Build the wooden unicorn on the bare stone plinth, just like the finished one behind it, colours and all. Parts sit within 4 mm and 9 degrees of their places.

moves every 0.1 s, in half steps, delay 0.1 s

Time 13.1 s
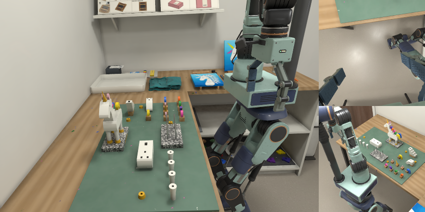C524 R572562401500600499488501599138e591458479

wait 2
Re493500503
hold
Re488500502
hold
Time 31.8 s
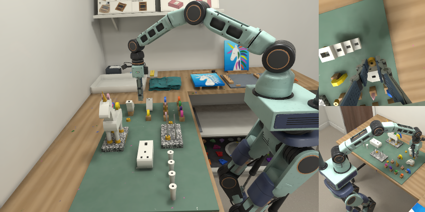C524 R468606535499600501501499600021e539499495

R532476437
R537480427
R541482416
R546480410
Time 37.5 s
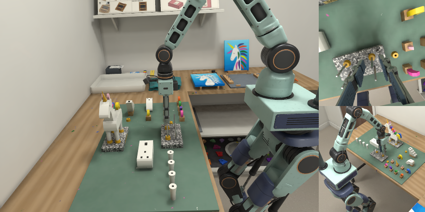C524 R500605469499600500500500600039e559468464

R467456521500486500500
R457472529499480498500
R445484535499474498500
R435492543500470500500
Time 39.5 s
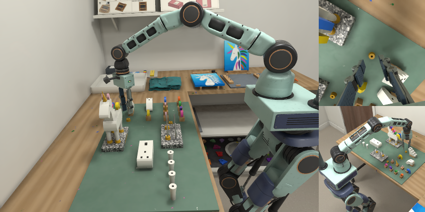C524 R452613502500600500430500572039e530507485

R500510500500498500500
hold
hold
hold
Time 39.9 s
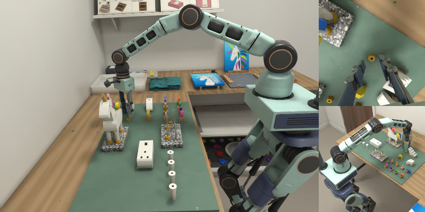C524 R452615502500600500430500571039e530508486

R500520500
R500538500
R500540500
R498528501
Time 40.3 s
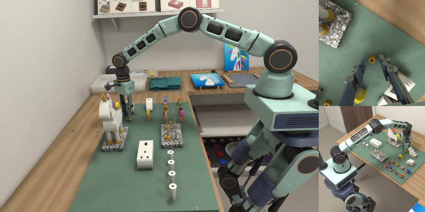C524 R452621502500600500430500571039e529511486

R500516500
hold
hold
R500498500500502500476
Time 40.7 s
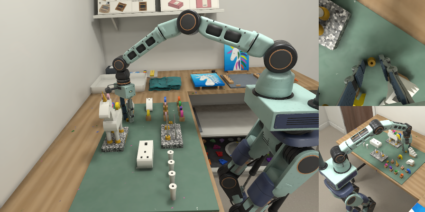C524 R452623502500600500430500571039e528513486

hold
hold
hold
hold
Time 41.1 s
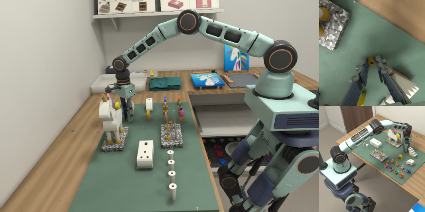C524 R452623502500600500430500572021e528513486

hold
R500498500
R500488500
R500472500
R500450500
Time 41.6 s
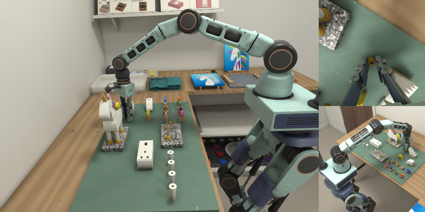C524 R452618502500600500430500572021e529511486

R502436499
R507432495500502500500
R516438492500506500500
R525448486500510500500
